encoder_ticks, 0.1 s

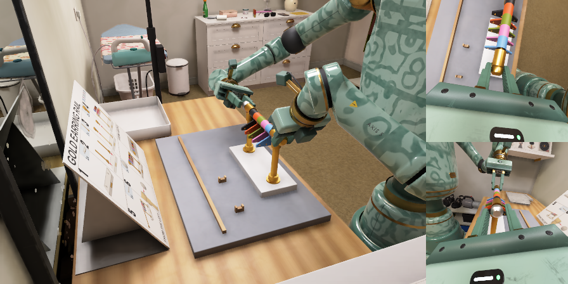R joints 13 57 -27 75 -61 105 -165, 367 -303 1011, 3 100 1, 94 -3 35, 34. L joints 46 13 -58 106 88 -96 9, 373 -83 1014, -2 -58 -81, -100 3 0, 24. Torso joints 425. Base. Camera 732 465 1387, -28 -81 -51, -94 34 -2
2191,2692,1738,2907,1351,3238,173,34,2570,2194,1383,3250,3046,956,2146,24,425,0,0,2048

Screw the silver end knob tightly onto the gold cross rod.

2207,2712,1696,2911,1389,3220,485,27,2569,2194,1384,3251,3046,957,2145,15,425,0,0,2048
